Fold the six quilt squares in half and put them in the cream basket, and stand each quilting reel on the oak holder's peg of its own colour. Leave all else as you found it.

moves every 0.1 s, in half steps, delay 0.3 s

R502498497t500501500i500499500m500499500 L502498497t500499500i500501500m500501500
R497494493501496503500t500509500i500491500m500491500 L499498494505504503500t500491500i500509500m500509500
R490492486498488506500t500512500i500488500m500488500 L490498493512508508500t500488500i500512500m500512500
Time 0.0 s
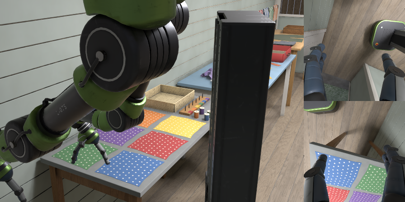C521 R431691577500600500401500514126t500425646i512574647m488574647e476615522 L381670476500600500599500486126t500575645i512426647m488426647e431589429

R481488481498482511500t500511500i500489500m500489500 L484500492517512511500t500489500i500511500m500511500
R475488477497478512500t500510499i500490499m500490499 L477502492521516511500t500489500i500511500m500511500
R470488476497476512500t500511500i500489500m500489500 L472502492522518514500t500489500i500511500m500511500
R470488476495474511500t500511500i500489500m500489500 L469502492522520514500t500489500i500511500m500511500
R470488476494472513500t500512500i500488500m500488500 L471502493521520516500t500489500i500511500m500511500
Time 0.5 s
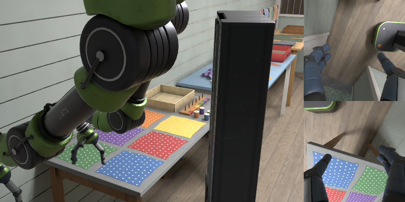C521 R429691575496600499400497508106t500438646i512561647m488561647e477616520 L379670475496600506598505481107t500563646i512439647m488439647e432592426

R470488473496472514500t500511500i500489500m500489500 L471500493521522516500t500489500i500511500m500511500
R470486473496470514500t500511500i500489500m500489500 L471498493522522517500t500489500i500511500m500511500
R469486470497470512500t500511500i500488500m500488500 L473496490522524517500t500489500i500511500m500511500
R470484469497468512500t500512500i500488500m500488500 L473494490521526519500t500489500i500512500m500512500
R470484466497468512500t500505499i500496499m500496499 L475492486519526519500t500496499i500503499m500503499
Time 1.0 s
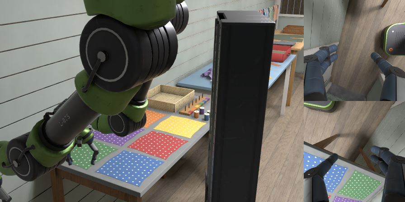C521 R422688570488599494401488489072t500455646i512544647m488544647e478617517 L372671475488597522593518469074t500546646i512455647m488455647e434597422

R470482466497466512500t500517496i500487498m500487498 L477492488519528519500t500483496i500513498m500513498
R471480464497466512500t500504499i500497499m500497499 L480490487518528521500t500497500i500502500m500502500
R472480463497464512500t500515497i500488498m500488498 L483488486518530521500t500485497i500512498m500512498
R473480461498464511500t500495502i500503501m500503501 L485486486516532523500t500504502i500499501m500499501
R472478458500462512500i500503501m500503501 L489486484516532523500t500504501
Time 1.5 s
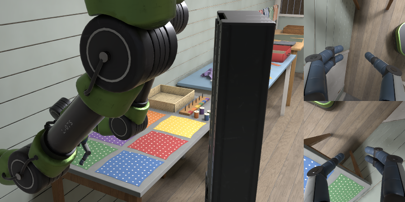C521 R416685564482598488408479467040t500472644i512529646m488529646e479619514 L366670473482590539583535456043t500529644i512469646m488469646e436601416

R473478457500462512500 L492486483514534523500
R475476453500460512500 L496484481514534523500
R477476452499460509500 L498482482511536524500
R477476452499460509500 L502484482511538524500
R478476450499458509500 L505482482508538524500
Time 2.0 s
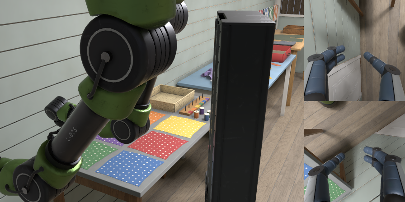C521 R409681556478596482422472444043t500469645i512530646m488530646e481620510 L363667471479582553564552444044t500531645i512470647m488470647e440606411

R479476448501458510500 L510484480506540523500
R481474445502456508500 L515482481505540525500
R484472444502456508500 L519482479504542524500
R486472444502456508500 L523482479503542525500
R488472442502454508500 L526482479501542524500
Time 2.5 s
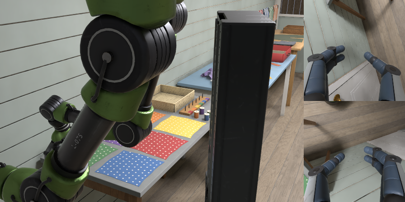C521 R405677547479595475441468426044t500469646i512530646m488530646e483621506 L363664468482576563540564435045t500531645i512470647m488470647e445610407

R489474440503454507500 L529484481499544523500
R490472439504454505500 L530484479496544524500
R492472438504454505500 L533484478496546524500
R495472437504454505500 L537486479495546523500
R498472437506454506500 L540486478493546522500
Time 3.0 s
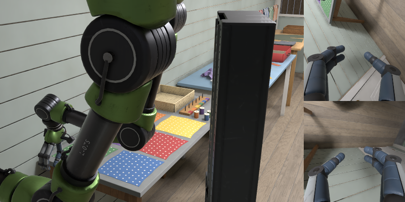C521 R401671534483594470473467410044t500469646i512530646m488530646e486622502 L368660464490572569504569428045t500531645i512470647m488470647e451615403

R499472435506454506500 L542486479492544523500
R502472437506454506500 L543486478490544522500
R502472437506454506500 L544486476489546521500
R504472438507452504500 L544486476489546521500
R507472438507454504500 L544488476487546520500
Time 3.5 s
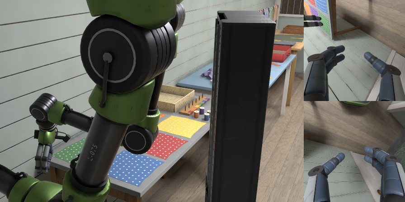C521 R401666521490595470505470405044t500469646i512530646m488530646e489623499 L376657460500574567469564429045t500531645i512470647m488470647e458618399

R509472439508454503500 L545488474487544520500
R510472440507454504500 L545488474485544519500
R510472440508454503500 L545486474485544519500
R515474440509456504500 L543486473483544520500
R514474442509456504500 L543486471483542520500
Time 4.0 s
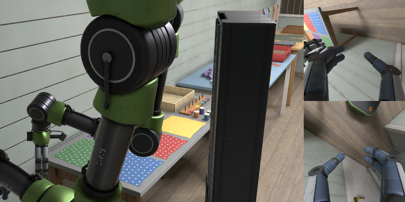C521 R402660509497596473537476410044t500469646i512530646m488530646e493624496 L385655455509581558439551439045t500531645i512470647m488470647e465621397

R515474443508458505500 L540486471481542519500
R516472446508458505500 L540484471482540517500
R518474447508458505500 L537484472482540517500
R518474450509458504500 L537484469482538517500
R520474451509460504500 L534482470480538516500
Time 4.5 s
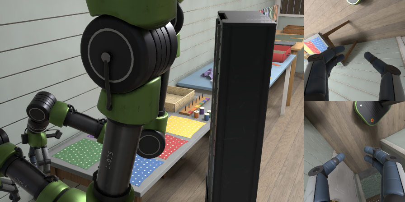C521 R404655497502598479564483425044t500469646i512530646m488530646e496624494 L394652449514589543416534457045t500531645i512470647m488470647e473623394

R519474453509462504500 L534482470480536516500
R519474455508462505500 L531480470480536516500
R520476458508462505500 L530480469480534516500
R520476458508464505500 L528478471481534514500
R521476461509466504500 L527480470481532514500
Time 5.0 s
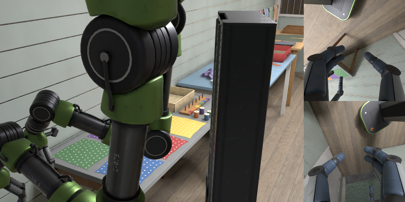C521 R408650487504599487584490446044t500469646i512530646m488530646e500624493 L401649443512596527404519478045t500531645i512470647m488470647e479624391

R519476463509466504500 L524478470481530514500
R520476465508468505500 L523478472481528514500
R520478465508468505500 L520476473481528514500
R521478468508470505500 L520476473482526512500
R516482475507476504500 L517482478485520509500
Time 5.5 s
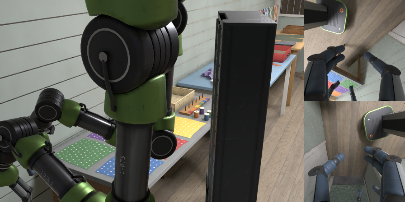C521 R411645479503600495595496469044t500469646i512530646m488530646e503625493 L406645436506599511400507499045t500531645i512470647m488470647e485625388

L510488488491512506500
hold
hold
hold
hold
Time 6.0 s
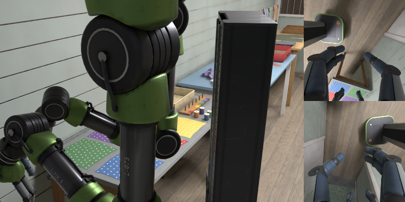C521 R414641474500600500599500485044t500469646i512530646m488530646e505625494 L409641432500600500401500514045t500531645i512470647m488470647e489625385

hold
R506498499 L504498498
L506498499
hold
R503498499
hold
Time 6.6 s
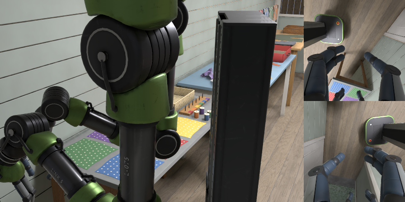C521 R414641474500600500599500485044t500469646i512530646m488530646e505625494 L409641432500600500401500514045t500531645i512470647m488470647e489625385

hold
B500500499
B500500490
B500500475
B500500458
B500500444
B500500434
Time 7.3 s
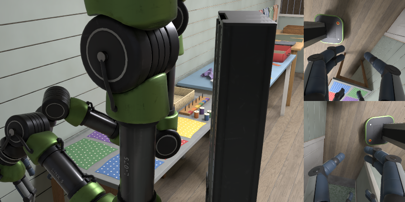C521 R415641474500600500599500484044t500469646i512530646m488530646e506625494 L409641432500600500401500515045t500531645i512470647m488470647e489625385

B500500429
B500500428
B500500433
B500500443
B500500456
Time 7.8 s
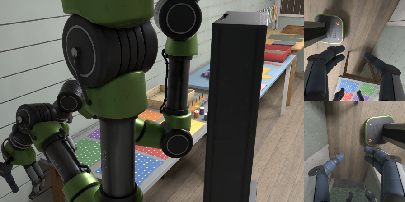C521 R424641494500600500594500465044t500469646i512530646m488530646e518625495 L410641454500600500406500534045t500531645i512470647m488470647e479625392

B500500472
B500499488
B501495499
B502489502
B504481501
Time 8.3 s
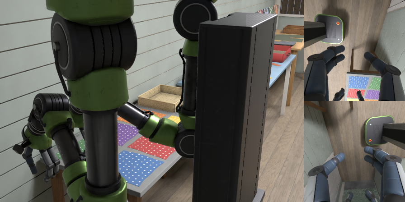C521 R436641510500600500586500449044t500469646i512530646m488530646e528625494 L415641473500600500414500550045t500531645i512470647m488470647e472625399

B505474500
B507466501
B508460501
B509454501
B510449501
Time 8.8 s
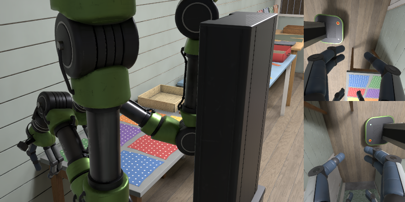C521 R439641516500600500586500448044t500469646i512530646m488530646e531625501 L417641479500600501414500551045t500531645i512470647m488470647e474625406

B512444501
B512439501
B513436501
B513433502
B514431502
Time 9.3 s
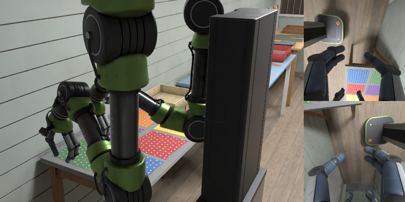C521 R447641539500600500586500449044t500469646i512530646m488530646e539625524 L426641503500600500414500551045t500531645i512470647m488470647e483625429

B514429501
B514429501
B514429501
B514431502
B514433501
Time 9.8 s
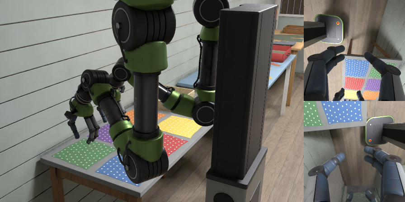C521 R458641573500600500586500449044t500469646i512530646m488530646e550625557 L437641536500600500414500550045t500531645i512470647m488470647e494625462

B513435501
B512438501
B511443501
B511448501
B510454501
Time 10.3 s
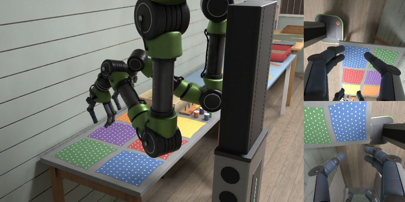C521 R470641607500600500586500449044t500469646i512530646m488530646e562625591 L449641570500600500413500550045t500531645i512470647m488470647e506625496

B508460501
B506466501
B505472501
B504480500
B503487500
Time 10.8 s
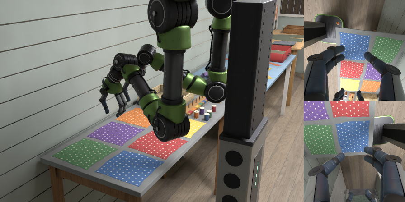C521 R478641630500600500586500450044t500469646i512530646m488530646e570625616 L457641593500600500413500550045t500531645i512470647m488470647e515625521

hold
hold
hold
hold
hold
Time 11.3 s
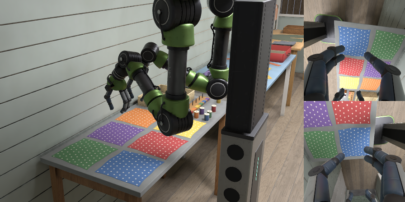C521 R481641641500600500587500450044t500469646i512530646m488530646e573625626 L461641604500600500413500549045t500531645i512470647m488470647e518625530

hold
hold
R502502501 L503502499
R501508498e500510500 L501510498e500510500
R502520497e500522500 L502522497e500522500
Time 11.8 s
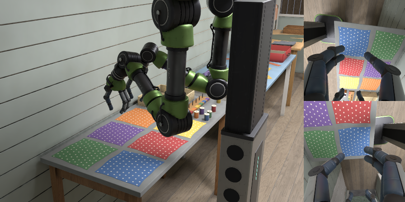C521 R481641640500600500587500450044t500469646i512530646m488530646e573625625 L460641603500600500413500549045t500531645i512470647m488470647e518625530

R502534497e500538500 L501534498e499538502
R501548498e500548500 L501546498e500548500
R503560499e503552499 L503558499e501552498
R503564499e504554500 L503564499e502554497
R503560499e503554499 L503562499e502554497
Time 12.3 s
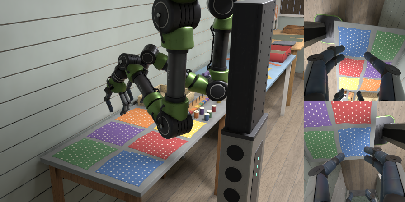C521 R481643640500600500587500450044t500469646i512530646m488530646e573627626 L460644603500600500413500549045t500531645i512470647m488470647e518627530

R501556498e500554500 L501556498e500554500
R501554498e500554500 L501552498e500554500
R501554498e500554500 L501554498e500554500
R501552498e500554500 L503552499e499554502
R503552499e500554500 L503552499e500554500
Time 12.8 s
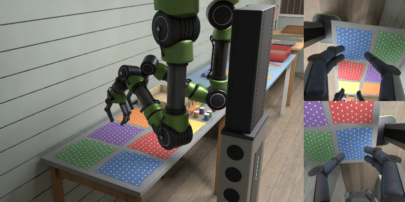C521 R481657640500600500587500450044t500469646i512530646m488530646e574638625 L460657603500600500413500549045t500531645i512470647m488470647e518638529

R503550499e497554501 L503550499e499554502
R503550499e497554501 L501550498e499554502
R501552498e497554501 L501552498e499554502
R501552498e498554499 L501552498e499554502
R501554498e500554500 L501554498e500554500
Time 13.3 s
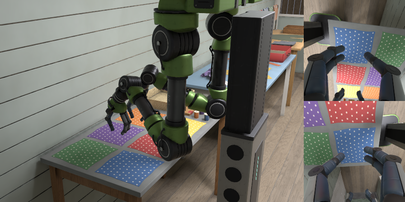C521 R481668640500600500587500450044t500469646i512530646m488530646e574650625 L460668603500600500413500549045t500531645i512470647m488470647e518650529

R501552498e500554500 L503552499e499554502
R503554499e500554500 L503554499e500554500
R503552499e500554500 L503552499e499554502
R503552499e500554500 L501552498e499554502
R501546498e496554500 L501548498e498554503
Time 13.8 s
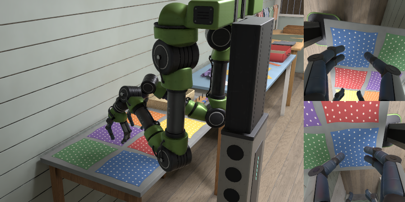C521 R481679640500600500587500450044t500469646i512530646m488530646e574661625 L460679603500600500413500549045t500531645i512470647m488470647e518661529

R501538498e492554502 L501538498e496554507
R501526498e493538500 L501524498e496538507
hold
hold
L503502499
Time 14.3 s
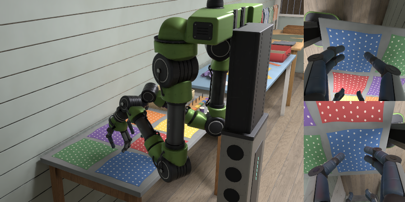C521 R481690640500600500587500450044t500469646i512530646m488530646e573672626 L460690603500600500413500549045t500531645i512470647m488470647e518672529

R503500499
hold
hold
R500512500 L500512500
R502526501 L502526501
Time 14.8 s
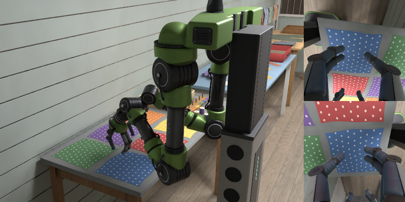C521 R481691640500600500587500450044t500469646i512530646m488530646e573675626 L460691603500600500413500549045t500531645i512470647m488470647e518675530

R504546500 L502546501
R504560500 L503560502
R504568500 L503568502
R503572502 L502572501
R503572502 L501572503
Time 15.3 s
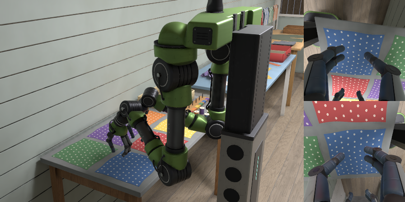C521 R481696640500600500587500450044t500469646i512530646m488530646e575675625 L460696603500600500413500549045t500531645i512470647m488470647e519675529

R503572502 L501572503
R503572499 L502572501500502500500
R501570498 L503570499
R501562498 L501562498
R503552499 L501552498
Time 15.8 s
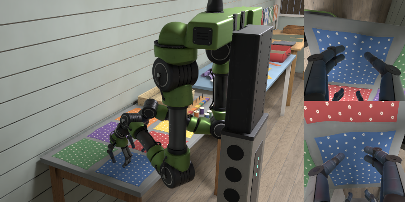C521 R481711641500600500587500450044t500469646i512530646m488530646e580674625 L460711604500600500413500549045t500531645i512470647m488470647e521674525

R503536499 L501536498
R503524499 L501524498
R501512498 L501514498
L501506498
hold
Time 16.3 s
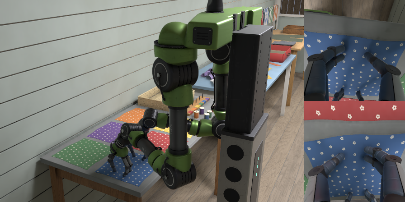C521 R482722641500600500587500450044t500469646i512530646m488530646e582674625 L460722604500600500414500550045t500531645i512470647m488470647e522674523

hold
Rt500505500i500496500m500496500 Lt500495500i500505500m500505500
hold
hold
Rt500501500i500496500m500496500 Lt500495500i500505500m500505500
Ri500496500m500496500 Lt500495500i500505500m500505500
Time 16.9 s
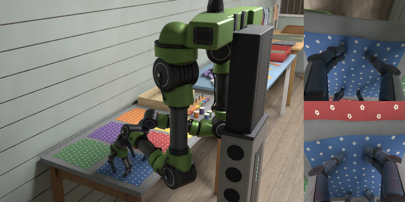C521 R481723641500600500587500450043t500469646i512529646m488529646e582674625 L460723604500600500414500550043t500530646i512470647m488470647e522674523

Ri500496500m500495500 Lt500495500i500505500m500506500
Rt500501500i500496500 Lt500495500i500506500
Rt500501500i500496500m500495500 Lt500495500m500501500
Ri500496500m500495500 Lt500495500i500501500
Ri500496500m500499500 Lt500494500
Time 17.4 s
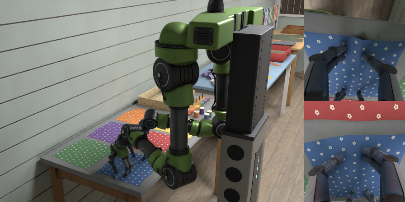C521 R482723641500600500587501450039t500469646i512524646m488527647e583674625 L461723604500600500414501550035t500524646i512472647m488472647e522674523

Ri500496501 Lt500494499
Ri500496501 Lt500494499
Ri500495500m500499500 Lt500494499
Ri500494500 Lt500495500i500502499
Rt500508498i500494498m500494499 Lt500495500
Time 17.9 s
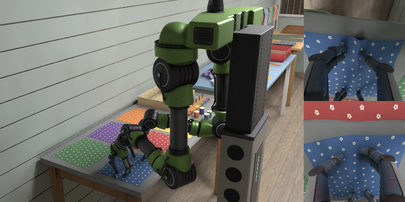C521 R482723641500600500587500450037t500469646i512520647m488527647e582674625 L460723604500600500414500550030t500518646i512471647m488471647e522674523

Rt500522493i500484494m500484495 Lt500495500i500501500
Rt500533485i500474488m500474490 Lt500494500m500502500
Rt500531485i500474488m500475490 Lt500498499i500501500m500502499
Rt500520490i500481492m500482493 Lt500486493i500512497m500514496
Rt500515494i500483493m500488496 Lt500474485i500522493m500525493
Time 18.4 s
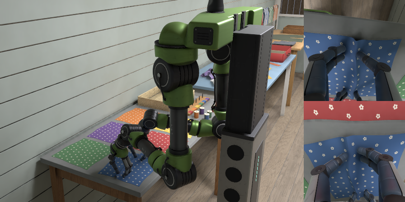C521 R482723641500600500587500450014t500482642i512510644m488517644e582674625 L460723604500600500414500550025t500513646i512472647m488470647e522674523

Rt500516493i500482492m500487495 Lt500469479i500529489m500531489
Rt500517492i500481491m500487495 Lt500479486i500521492m500522492
Rt500518490i500480490m500486493 Lt500483489i500518493
Rm500485493 Lt500484490i500517494
Rt500519489i500479489 Lt500483489m500517493
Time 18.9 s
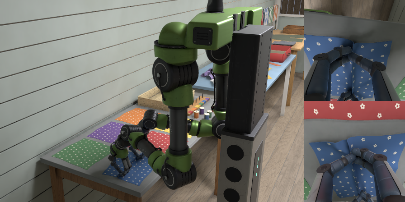C521 R481723641500600500587500450000t500494639i512502643m488504641e582674625 L460724604500600500413500550000t500495637i512486643m488486643e522674523

Rm500485492 Li500518493m500518493
Rt500520489m500485492 Lt500482488
Rm500484492 Li500519492
R502498501i500479488 L501498498m500519492
R502490501t500521488 L501490498t500481487i500520491
R502480501 L501480498
R503464499i500478487m500483491 L501464498m500520491
R503452499 L503452499t500481486
R501444498 L503444499i500521491
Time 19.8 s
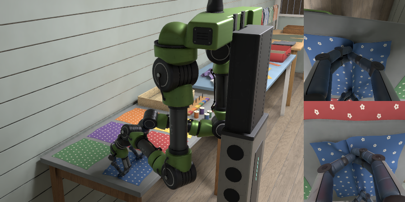C521 R481723641500600500587500450000t500493640i512501644m488503643e582674625 L460723604500600500413500550000t500494639i512486644m488486644e522674523

R500444500t500522487 L501442498
R500444500 L501442498
R502442501 L501444498
R503442499 L501444498
R503442499 L501442498
